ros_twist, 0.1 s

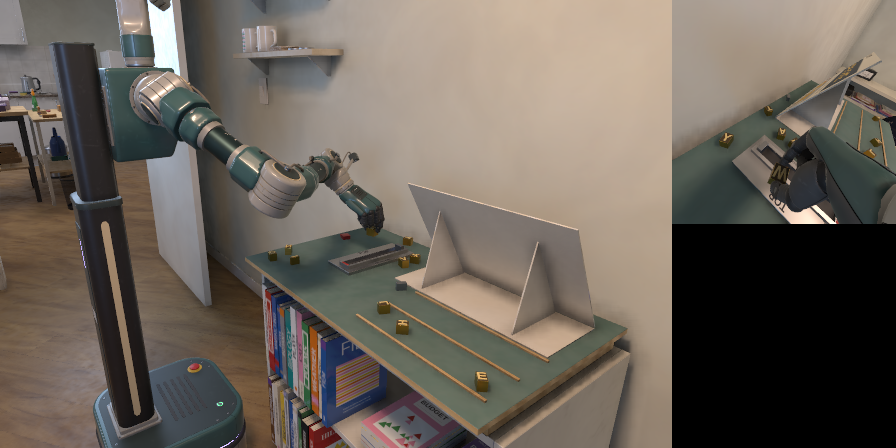R 543 -326 138, 30 8 -95, 28 -96 1, 11, tips 15 28 124, 16 63 126, 6 45 63, -10 42 56, -22 41 51. Base. Camera -264 -1264 569, 55 77 -32, 81 -59 -1

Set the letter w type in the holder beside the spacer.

twist: {linear: {x: 0.113, y: -0.131, z: -0.022}, angular: {x: 0.02, y: 0.00, z: -0.80}}
gripper: {position: 0.000}
thumb: {thumb_x: 0.000, thumb_y: 0.000, thumb_z: 0.000}
index: {index_x: 0.000, index_y: 0.000, index_z: 0.000}
middle: {middle_x: 0.000, middle_y: 0.000, middle_z: 0.000}
ring: {ring_x: 0.000, ring_y: 0.000, ring_z: 0.000}
little: {little_x: 0.000, little_y: 0.000, little_z: 0.000}
cmd_vel: {linear: {x: 0.000, y: 0.000}, angular: {z: 0.00}}
